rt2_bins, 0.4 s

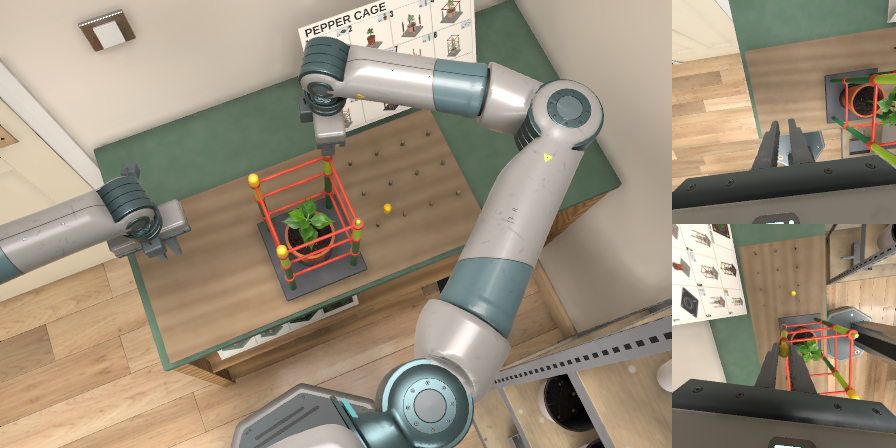R 539 -392 373, 0 0 -100, -90 43 0, 18. L 545 -42 287, 0 0 -100, -17 -99 0, 18. Base. Camera 114 -140 1428, 26 -16 -95, -54 -84 0

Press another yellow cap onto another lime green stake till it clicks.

0 128 129 111 128 128 128 255 128 128 128 128 128 128 220 128 128 128
